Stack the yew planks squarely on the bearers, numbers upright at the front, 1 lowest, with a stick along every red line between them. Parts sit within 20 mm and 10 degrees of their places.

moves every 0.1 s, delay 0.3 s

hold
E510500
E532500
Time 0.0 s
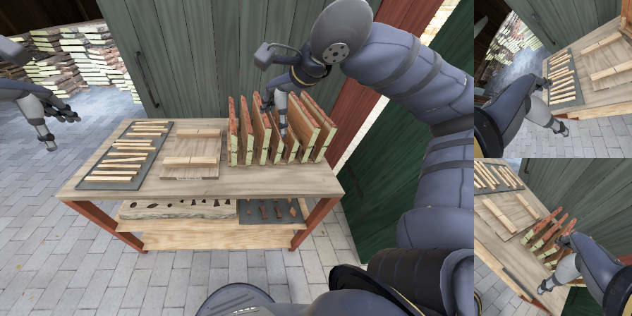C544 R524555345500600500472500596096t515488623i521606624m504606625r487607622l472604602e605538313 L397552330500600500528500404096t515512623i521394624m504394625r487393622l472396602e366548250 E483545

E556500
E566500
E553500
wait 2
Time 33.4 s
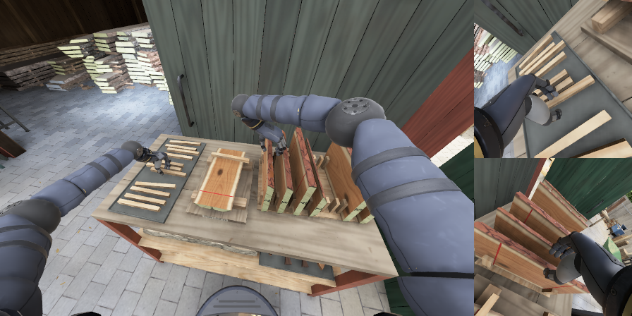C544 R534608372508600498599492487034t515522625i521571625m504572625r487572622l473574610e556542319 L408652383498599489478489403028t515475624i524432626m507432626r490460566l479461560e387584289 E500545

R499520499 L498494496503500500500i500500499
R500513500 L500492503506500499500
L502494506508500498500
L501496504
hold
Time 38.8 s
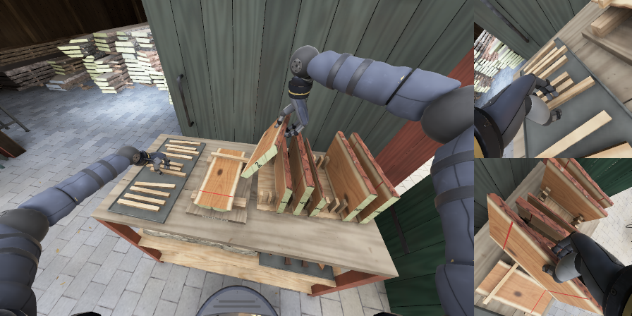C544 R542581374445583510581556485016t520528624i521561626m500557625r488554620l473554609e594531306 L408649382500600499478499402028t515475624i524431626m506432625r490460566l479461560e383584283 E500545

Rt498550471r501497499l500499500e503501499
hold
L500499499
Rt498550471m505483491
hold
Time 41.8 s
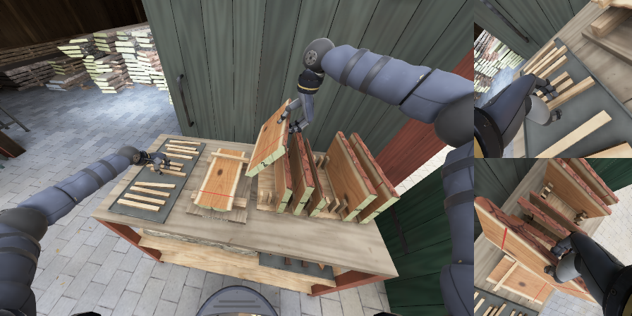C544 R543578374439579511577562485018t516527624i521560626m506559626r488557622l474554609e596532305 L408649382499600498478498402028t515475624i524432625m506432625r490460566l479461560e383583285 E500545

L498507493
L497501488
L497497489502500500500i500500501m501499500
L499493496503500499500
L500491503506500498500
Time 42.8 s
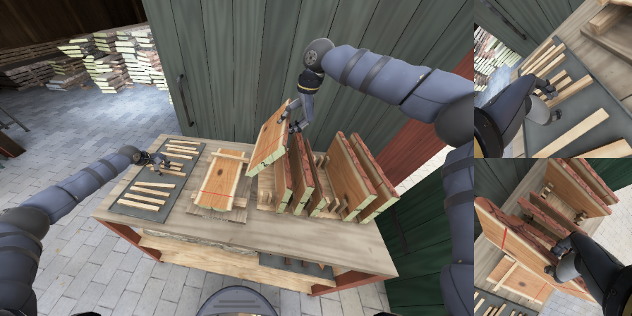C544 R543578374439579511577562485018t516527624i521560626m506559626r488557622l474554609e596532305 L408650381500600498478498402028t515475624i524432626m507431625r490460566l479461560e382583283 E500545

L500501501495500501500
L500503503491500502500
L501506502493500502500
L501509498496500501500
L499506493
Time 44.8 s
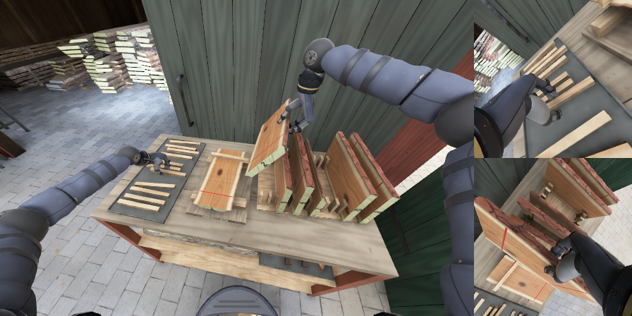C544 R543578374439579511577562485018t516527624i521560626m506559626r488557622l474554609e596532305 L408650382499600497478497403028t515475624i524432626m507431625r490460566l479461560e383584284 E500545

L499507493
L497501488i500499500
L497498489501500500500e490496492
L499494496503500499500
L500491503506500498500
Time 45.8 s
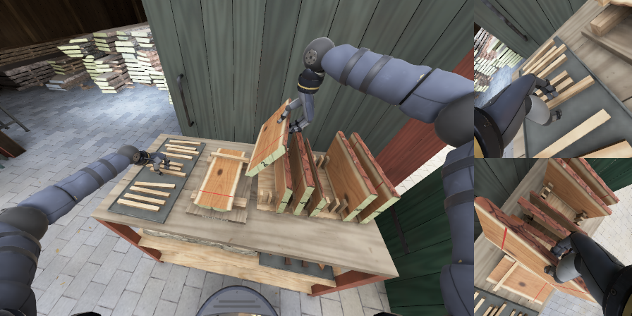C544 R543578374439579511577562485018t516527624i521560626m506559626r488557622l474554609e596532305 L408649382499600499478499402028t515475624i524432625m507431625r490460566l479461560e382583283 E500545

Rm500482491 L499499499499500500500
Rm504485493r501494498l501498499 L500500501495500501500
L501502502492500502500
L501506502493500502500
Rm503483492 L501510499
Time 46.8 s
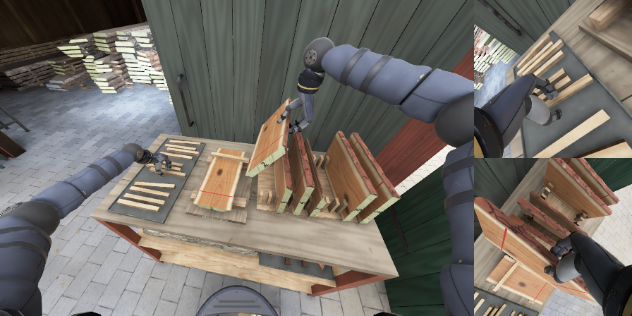C544 R543578374439579511577562485018t515527624i521560626m506559627r488557622l474554609e595532305 L408652380498599490478489403028t515475624i524431625m507431625r490460566l479461560e385583286 E500545

Rt501551471i497471485m496478488 L502493505508500498500
Rm497479489l501497499 L501496503
Ri497470484m502484492 L500497500502500499500
hold
hold
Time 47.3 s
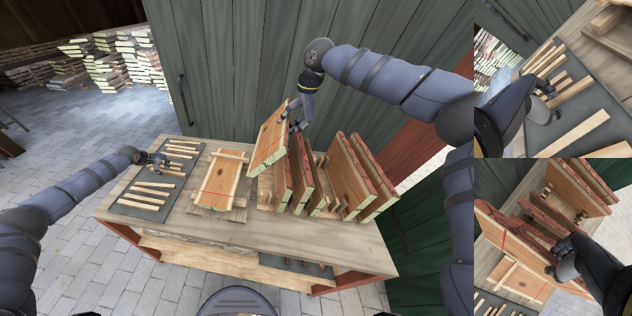C544 R543578374439579511577562485018t514527624i522560626m502558626r488557622l473554608e596532305 L408649381499600499478498402028t515475624i524431625m507431625r490460566l479461560e382583283 E500545

Ri497471485m501483491r501493497l501498499 L500501501496500501500
L501503502492500502500
L501506502493500502500
Ri498470484m503484493l501499500 L500510499496500501500
L498506493
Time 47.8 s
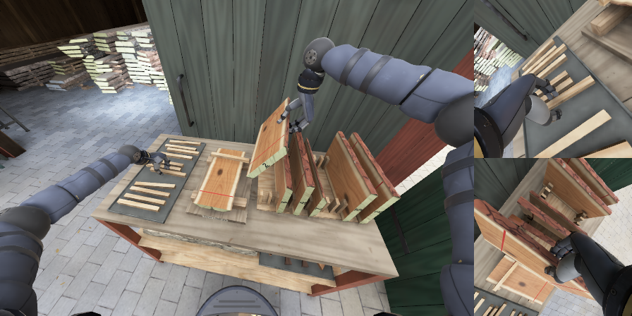C544 R543578374439579511577562485018t514527624i521560626m502559626r488557622l473554608e596532305 L408650382498600493478493403028t515475624i524431625m507431625r490460566l479461560e385583286 E500545

L498501488
Rm501482491 L498498490501500500500
L498493496502500500500
L500491503506500499500
Rt503550472m502483492l500498499 L502493506508500498500
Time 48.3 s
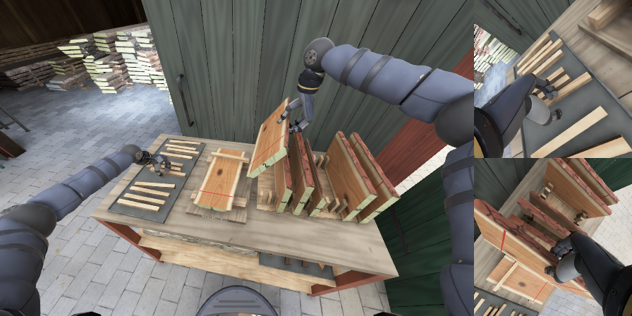C544 R543578374439579511577562485018t514527624i521560626m504559627r488558622l473555609e596532305 L408652380498600490478490403028t515475624i524431625m507431625r490460566l479461560e384584285 E500545

L501496503506500498500
hold
hold
hold
L500501500495500502500
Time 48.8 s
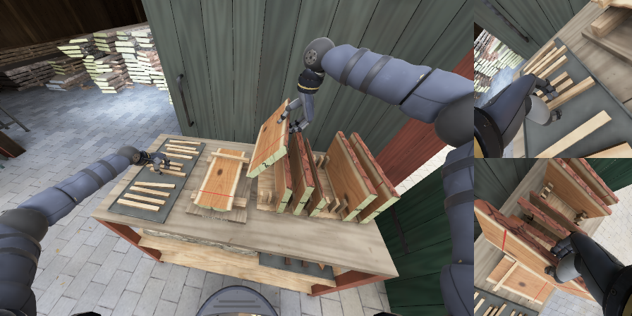C544 R543578374439579511577562485018t514527624i521560626m501559626r488557622l473555608e596532305 L408649382500600500478500402028t515475624i524431625m507431625r490460566l479461560e382584283 E500545

L501503502491500502500e511495516
L501506502493500501500
L500509499496500501500
L498507493
L498502488
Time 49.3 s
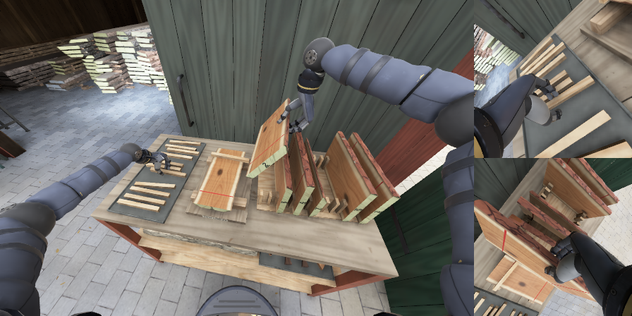C544 R543578374439579511577562485018t514527624i521560626m501559626r488557622l473555608e596532305 L408651382498600491478490403028t515475624i524431625m507431625r490460566l479461560e386583287 E500545

L497498490501500500500
L498494496503500500500
Rr500494498l499499500 L500491503506500499500
L502492505508500498500
L501495503506500499500
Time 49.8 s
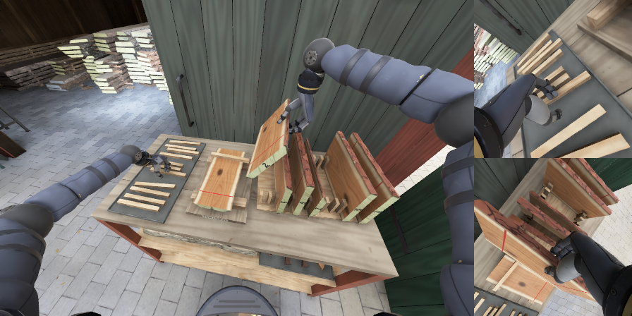C544 R543578374439579511577562485018t514527624i521560626m501559626r488557622l473555608e596532305 L408651380498600492478491403028t515475624i524431625m507431625r490460566l479461560e383583285 E500545

hold
hold
hold
L500501501496500500500
L501502502492500501500
L502506502493500502500
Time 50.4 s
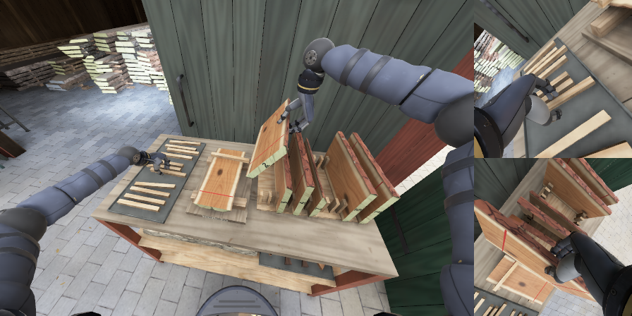C544 R543578374439579511577562485018t514527624i521560626m501559626r487557622l472555608e596532305 L408649382499600499478499402028t515475624i524431625m507431625r490460566l479461560e382583283 E500545

L501509500495500501500
L499506495
Rt504550471i498469483m504483491l500498500 L497502489
L496503485
L496502486
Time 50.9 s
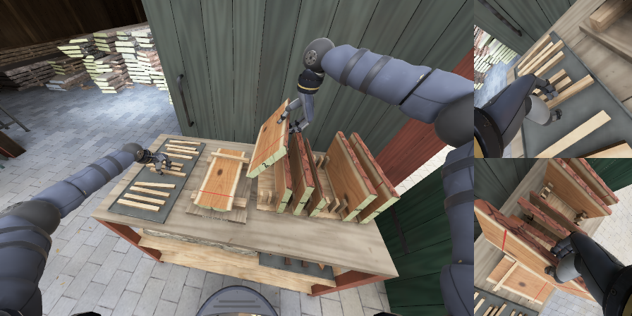C544 R543578374439579511577562485018t514527624i521560626m501559626r487557622l472555608e596532305 L408652382498599489478489403028t515475624i524432625m507431625r490460566l479461560e386583288 E500545

Rm499481490r501493497l501497499 L497498492501500500500
L499494499504500500500i500501500
L500491504507500499500
Rt504551471i497471484m496481490l501497499 L501493504507500498500
L501496502505500499500
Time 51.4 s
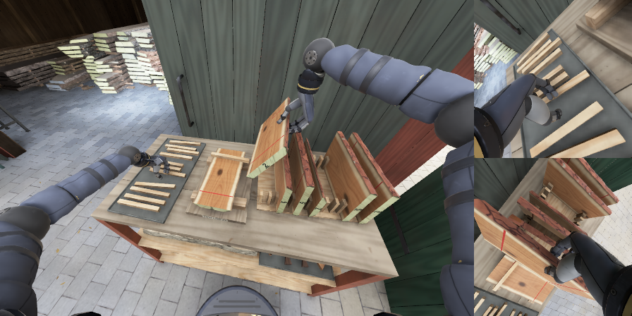C544 R543578374439579511577562485018t514526624i521559625m509559626r487557622l472554609e596532305 L407652378498600491478491403028t515475624i524432625m507431625r490460566l479461560e382583283 E500545

hold
Rm503484492r501494498l502498499
hold
L500499500499500500500
L500500502496500501500
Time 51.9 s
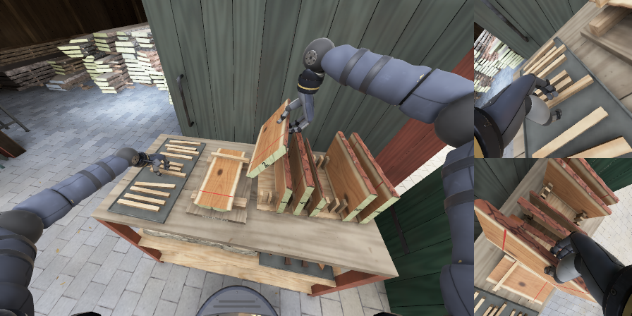C544 R543578374439579511577562485017t515526624i522560625m500558626r487557622l473553608e596532305 L408649380499600499478499402028t515475624i524432625m507431625r490460566l479461560e381583282 E500545

Rl500499500 L501501505493500501500
L502506505493500501500
L502509503495500501500
L500507497
Rl501497499 L498502490i500499500
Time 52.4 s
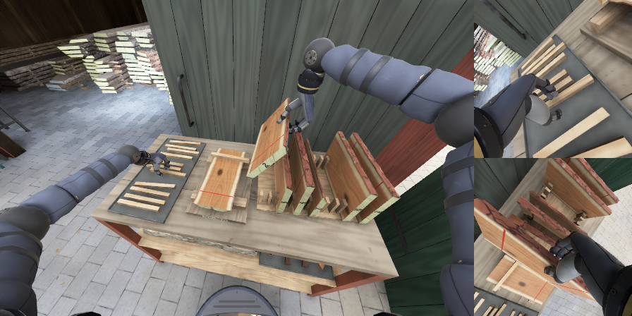C544 R543578374439579511577562485018t515527624i522559625m503558626r488557622l473554609e596532305 L408650382498600492478492403028t515475624i524432625m507431625r490460566l479461560e385583287 E500545

L496502485
L496502486
L497497492501500500500
L499493498504500500500
L501492504507500499500
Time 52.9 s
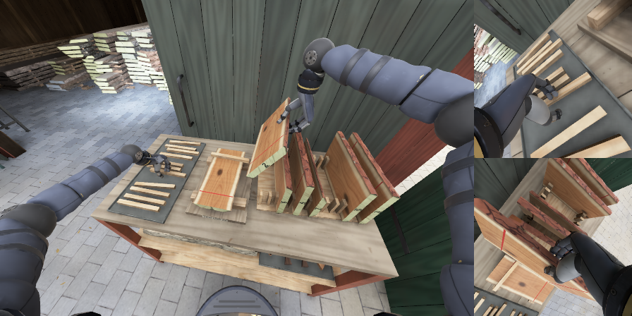C544 R543578374439579511577562485018t515527624i522559625m503558626r488557622l473554609e596532305 L407652379498599490478489403028t515475624i524431625m507431625r490460566l479461560e383583285 E500545

L502493505507500498500e496497496
L501495502505500499500
hold
hold
hold
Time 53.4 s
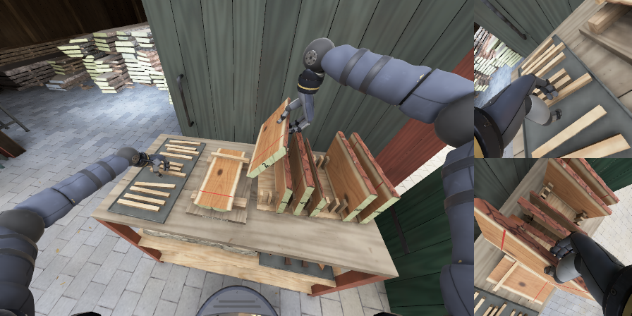C544 R543578374439579511577562485018t515527624i522559625m503558626r488557622l473554609e596532305 L408649380499600499478498402028t515475624i524432625m507431625r490460566l479461560e381582282 E500545

L500501503496500501500
L501502506492500501500
L503505506493500501500
L502509503496500501500
L500507496498500501500
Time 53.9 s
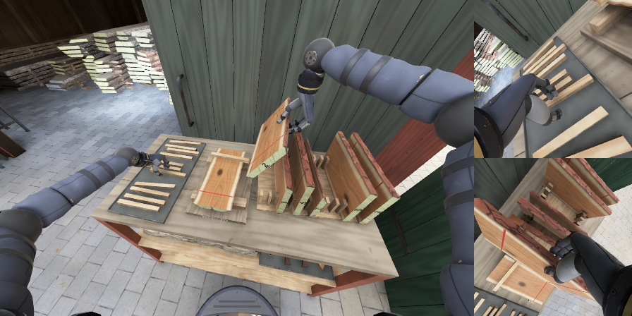C544 R543578374439579511577562485018t515526624i522559625m503558626r488557622l473554609e596532305 L408650381498600495478495403028t515475624i524432625m507431625r490460566l479461560e384582285 E500545

L497502490
L496502486
L496502486
L498497492501500500500
L499493498503500499500
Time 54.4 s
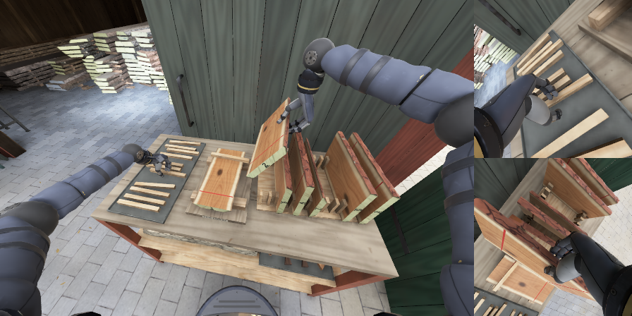C544 R543578374439579511577562485018t515527624i522559625m503558626r488557622l473554609e596532305 L408652380497599490478489403028t515475624i524431625m507431625r490460566l479461560e384583286 E500545

L500492504507500498500
L501494505508500498500
L501496502505500499500
hold
L500499499
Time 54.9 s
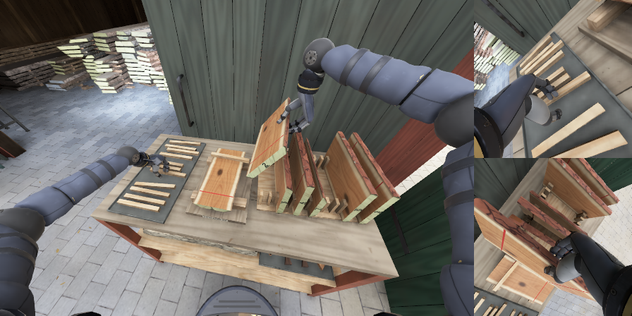C544 R543578374439579511577562485018t515527624i522559625m503558626r488557622l473554609e596532305 L407650379499600496478496402028t515475624i524432625m507431625r490460566l479461560e381583282 E500545

hold
L500499500
L500500502496500501500
L501502505492500502500
L502506506493500502500
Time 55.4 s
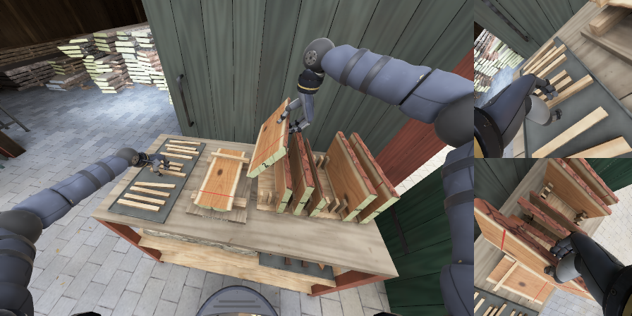C544 R543578374439579511577562485018t515527624i522559625m503558626r488557622l473554609e596532305 L408649380500600499478499402028t515475624i524432625m507431625r490460566l479461560e381583282 E500545

L502509503496500501500
L500506496
L497502490
L496502486
L496501486
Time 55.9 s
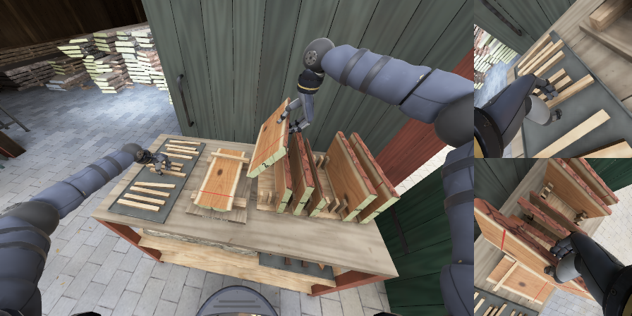C544 R543578374439579511577562485018t515527624i522559625m503558626r488557622l473554609e595532305 L408652382497599490478489403028t515475624i524432625m507431625r490460566l479461560e386584287 E500545

L498497492501500500500
L499493499503500499500
L501491504506500499500
Ri497470483m502483491r500493497 L501493504507500499500
L501496502505501499500
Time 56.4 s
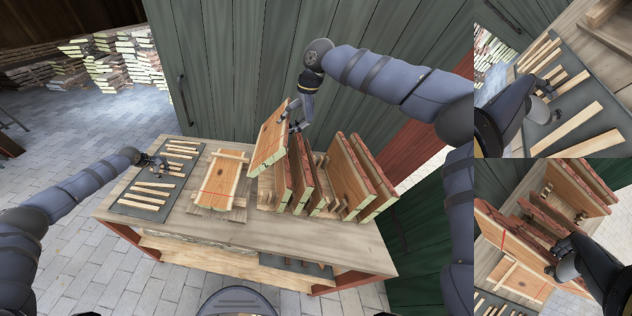C544 R543578374439579511577562485018t515526624i522559625m503558626r488557622l473554609e596532305 L407651377498600491478491403028t515475624i524432625m507431625r490460566l479461560e382583283 E500545

hold
L500499499501500500500
hold
hold
L500500503496500500500
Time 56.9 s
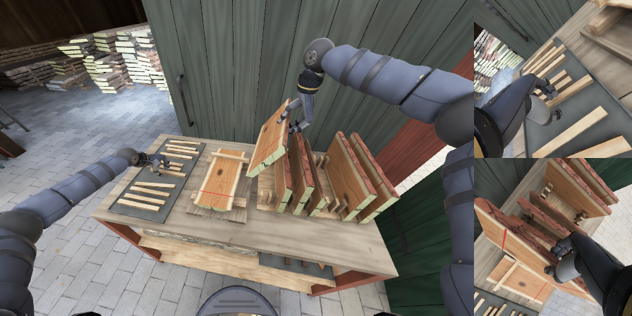C544 R543578374439579511577562485018t515527624i521560625m504558626r487557622l473554609e596532305 L408649380499600499478499403028t515475624i524432625m507431625r490460566l479461560e381583281 E500545

L501502506492500501500
L502506506493500502500
L502509503495500502500
L500507496
L498502490e494497495
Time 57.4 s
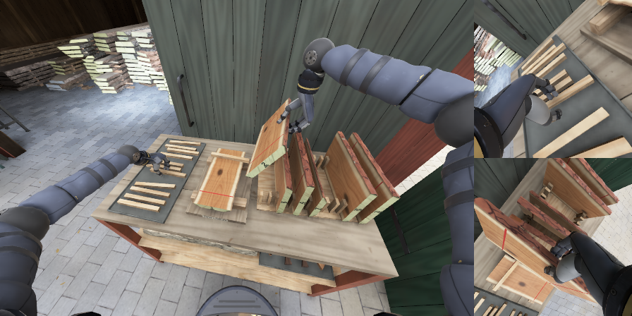C544 R543578374439579511577562485018t515527624i521560625m504558626r487557622l473554609e596532305 L408650381498600492478492403028t515475624i524432625m507431625r490460566l479461560e385583287 E500545

L496502485
L496502486500500500500
L498497492502500499500
L499493498503500499500
L501492504506500499500
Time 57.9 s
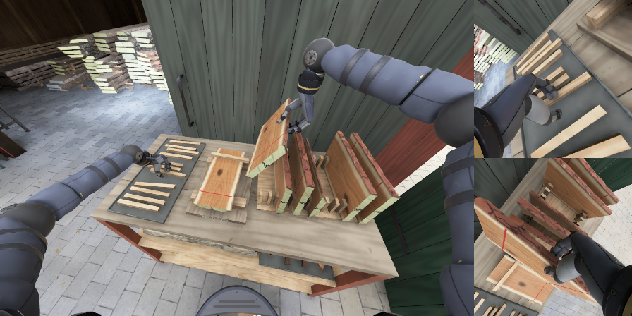C544 R543578374439579511577562485018t515527624i521560625m504558626r487557622l473554609e596532305 L407652379497599490478489403028t515475624i524431625m507431625r490460566l479461560e383583285 E500545

L501493505508500498500
L501496502
L500498500
hold
hold
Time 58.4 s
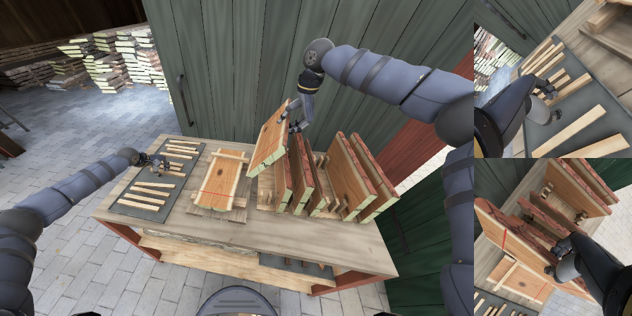C544 R543578374439579511577562485018t515527624i521560625m504558626r487557622l473554609e596532305 L408649379499600499478499403028t515475624i524432625m507431625r490460566l479461560e381583281 E500545

L500500503496500501500
Rm501484492 L501502506493500502500
L502505506493500502500
L502509502495500501500
L500506496
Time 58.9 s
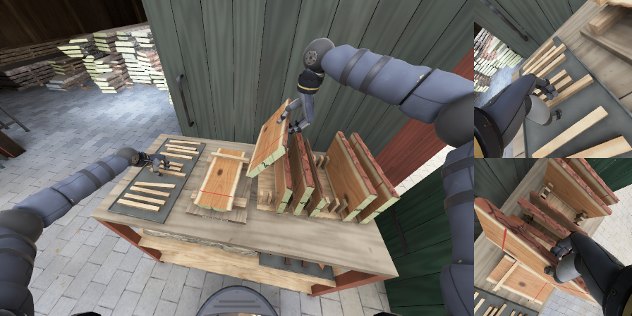C544 R543578374439579511577562485018t515527624i521560625m504558626r487557622l473554609e596532305 L408650381499600495478495403028t515475624i524432625m507431625r490460566l479461560e384583285 E500545

L498503490
L496502486
L496501486
L497497492501500500500
L499493499504500499500
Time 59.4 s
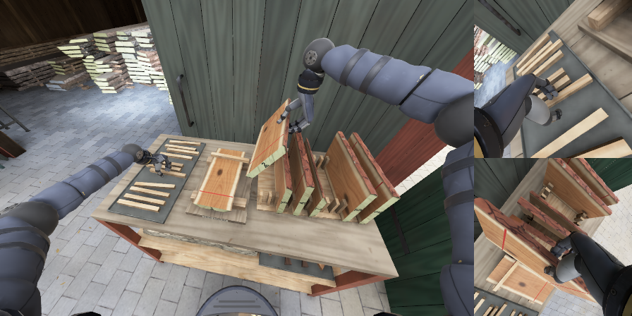C544 R543578374439579511577562485018t515527624i521560625m506559626r487557622l473554609e596532305 L408652380498599490478489403028t515475624i524431625m507431625r490460566l479461560e384583285 E500545

L501492504507500499500
L502493504507500499500
L501495502505500499500
hold
hold
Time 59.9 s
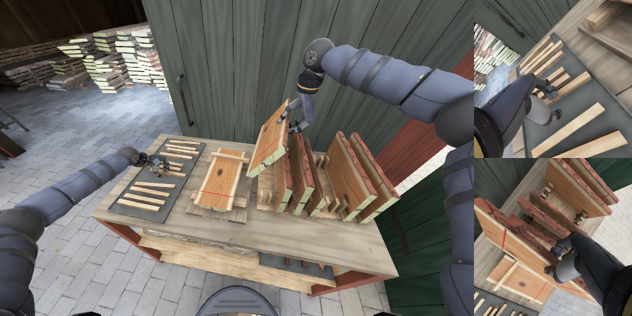C544 R543578374439579511577562485018t515527624i521560625m506559626r487557622l473554609e596532305 L408650379498600496478496403028t515475624i524432625m507431625r490460566l479461560e381583282 E500545

hold
L500501502496500501500
L501502505492500501500
L502505506493500501500
Rr501493497l502498499 L501509503496500501500
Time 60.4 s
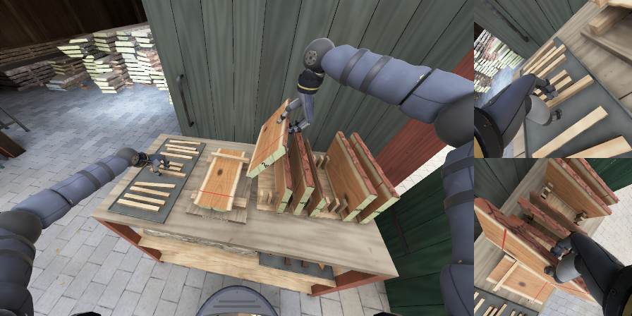C544 R543578374439579511577562485018t515527624i521560625m506559626r487557622l473554609e596532305 L408650380499600497478497403028t515475624i524432625m507431625r490460566l479461560e382583283 E500545

L500507496498500501500
L498502490
L496502486
L496501486
L498497492501500500500
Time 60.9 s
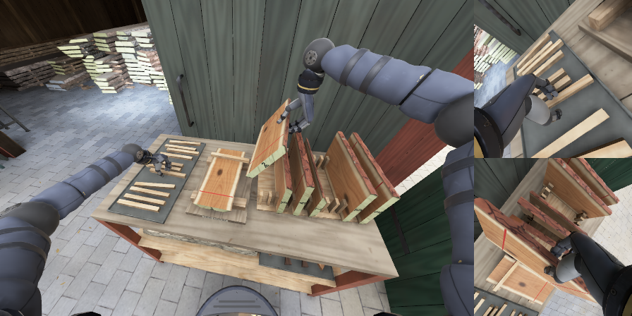C544 R543578374439579511577562485018t515527624i521560625m506559626r487557622l474554608e596532305 L408652380497599490478489403028t515475624i524431625m507431625r490460566l479461560e385584286 E500545

L499493499504500499500e493495495
L501491504507500498500
L501493505507500498500
L501496502505500499500
L500498500
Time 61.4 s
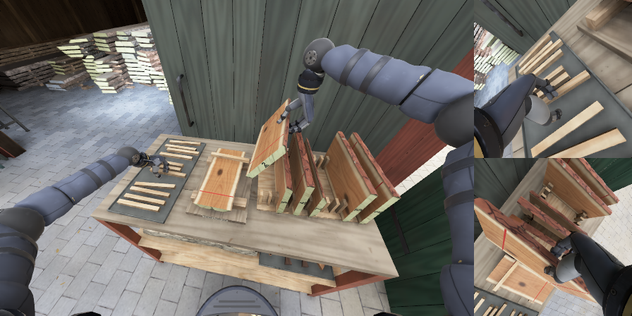C544 R543578374439579511577562485018t515527624i521560625m506559626r487557622l474554608e596532305 L407650378499600495478495403028t515475624i524432625m507431625r490460566l479461560e381582282 E500545

hold
hold
L501500503496500501500
L501502506492500502500
L502505506493500502500
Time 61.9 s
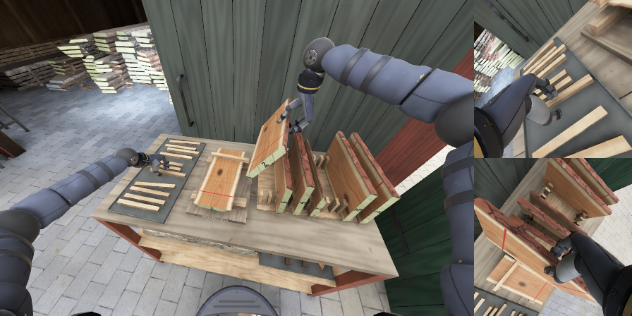C544 R543578374439579511577562485018t515527624i521560625m506559626r487557622l474554608e596532305 L408649379500600499478499402028t515475624i524432625m507431625r490460566l479461560e380582281 E500545

L501509503495500501500
L499507496
L497503490
L496502485
L496501486
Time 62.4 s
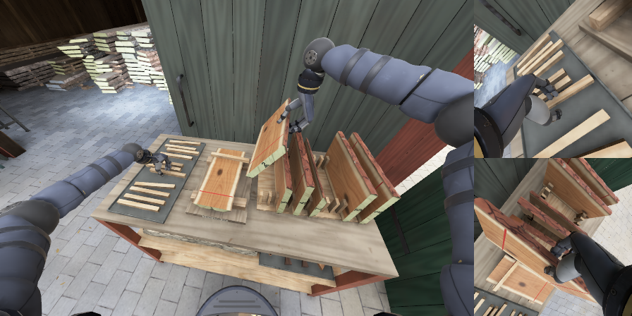C544 R543578374439579511577562485018t515527624i521560625m506559626r487557622l474554608e595532305 L408652381498599489478489403028t515475624i524432625m507431625r490460566l479461560e385583287 E500545

Ri498470484m498483492r502492497l500499500 L498497492501500500500
L499493499504500499500
L501492504507500498500
Rt504551471m503486494r501493497l501498499 L501493504507500499500
L501495502505500499500
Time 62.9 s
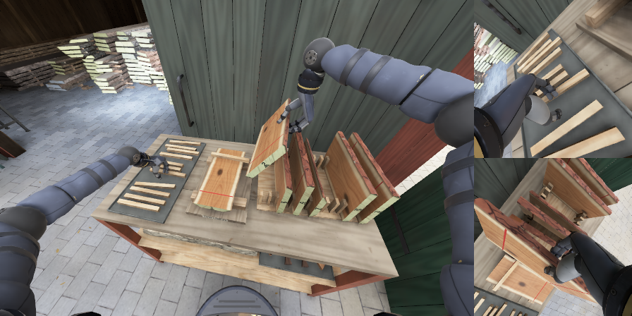C544 R543578374439579511577562485018t515527624i521560625m501558626r488556622l473554609e596532305 L407651378498600492478492403028t515475624i524432625m507431625r490460566l479461560e382582283 E500545

hold
hold
L501501503496500501500
L501502506492500502500
Rt503551471m503485493l500499500 L502505506493500502500
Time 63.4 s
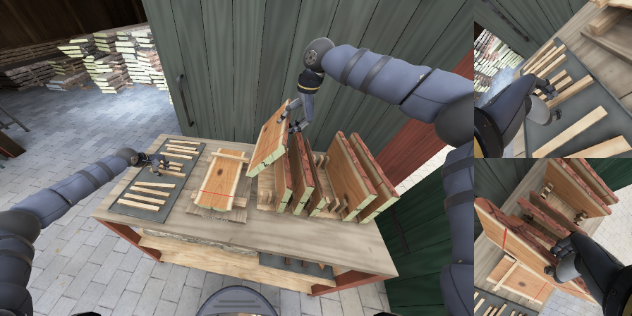C544 R543578374439579511577562485018t516527624i521560625m502558626r488556622l474553608e596532305 L408649379500600499478499402028t515475624i524432625m507431625r490460566l479461560e381582281 E500545

L502509502496500501500
L500507496498500500500
L497502490
L496502486
L496501486
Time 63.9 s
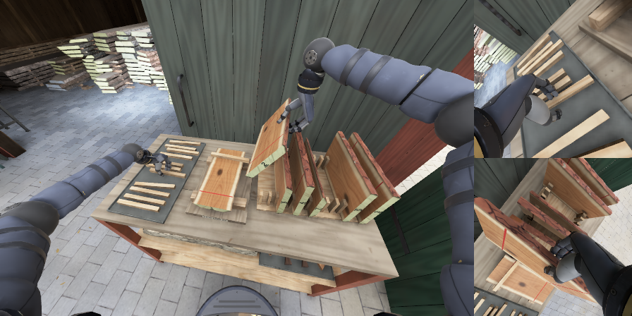C544 R543578374439579511577562485018t516527624i522560625m502558626r488557622l473554609e595532305 L408652381498599490478489403028t515475624i524431625m507431625r490460566l479461560e385583287 E500545

L498497492501500500500
L499493499504500500500
L501491504507500499500
L501493504507500498500
L501496502505500499500
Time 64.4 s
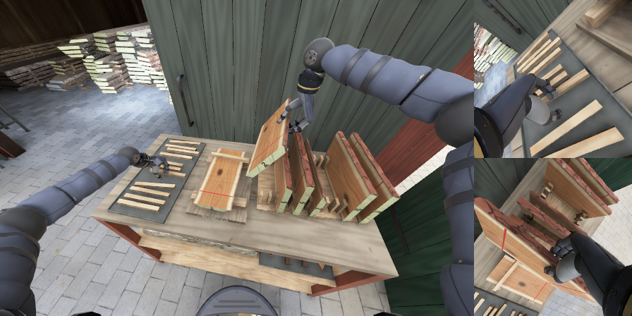C544 R543578374439579511577562485018t516527624i522560625m502558626r488557622l473554609e596532305 L407651377498600492478492403028t515475624i524432625m507431625r490460566l479461560e382583283 E500545

hold
hold
L500501503496500500500
L501502506492500501500
Rt502551471m502484492r500493497l499498499 L502505506493500502500
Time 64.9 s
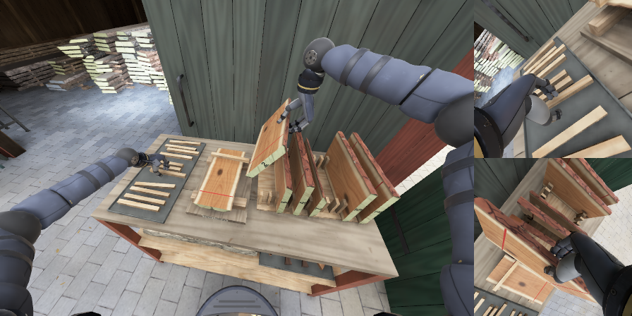C544 R543578374439579511577562485018t516527624i522560625m502558626r488557622l473554609e596532305 L408649379499600499478499402028t515475624i524432625m507431625r490460566l479461560e381583281 E500545

L502509503496500502500
L500507496498500501500e502499503
L497502490
L496502486
L496501486
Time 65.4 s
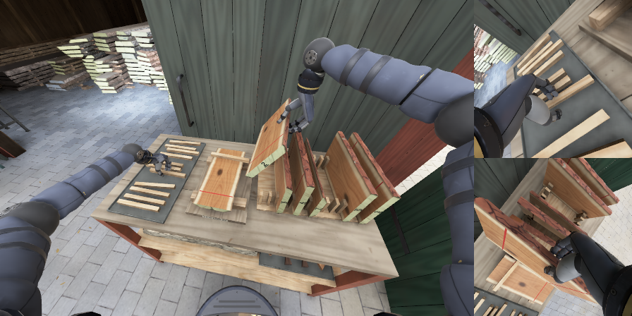C544 R543578374439579511577562485018t515527624i522560625m501558626r487556622l472553608e595532305 L408652381497599490478489403028t515475624i524432625m507431625r490460566l479461560e385583287 E500545

L498497492501500499500
L499493499503500499500
L501492504506500499500
L501493504508500498500
L501496502
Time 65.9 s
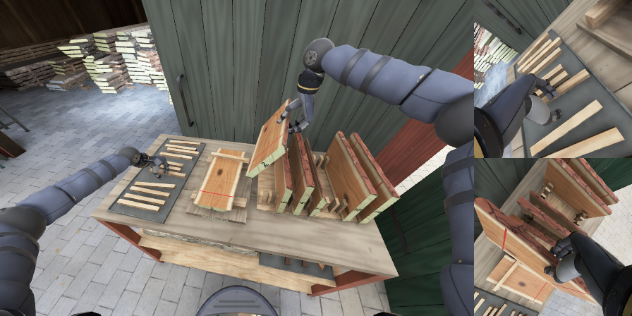C544 R543578374439579511577562485018t515527624i522560625m501558626r487556622l472553608e596532305 L407651377498600492478492403028t515475624i524432625m507431625r490460566l479461560e382582283 E500545

hold
L500499500501500500500
hold
hold
L501500502496500501500
